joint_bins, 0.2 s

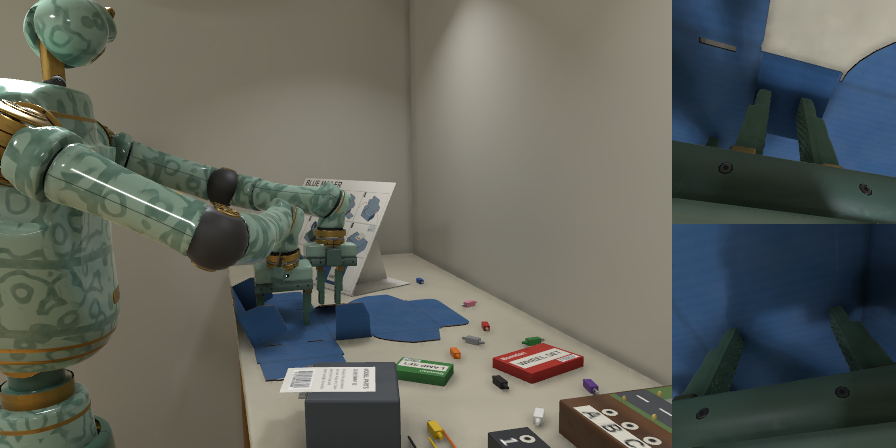R joints 70 15 -82 87 95 -96 8, 468 4 816, 0 17 -99, -100 -2 0, 79. L joints 77 13 -76 59 105 -104 -12, 578 92 831, -6 -6 -100, 100 3 -6, 25. Torso joints 301. Base. Camera 363 -1134 1165, 19 97 -14, 98 -19 -3

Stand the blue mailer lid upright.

128 128 128 128 128 128 128 184 134 122 127 115 141 111 130 116 128 128 128 128
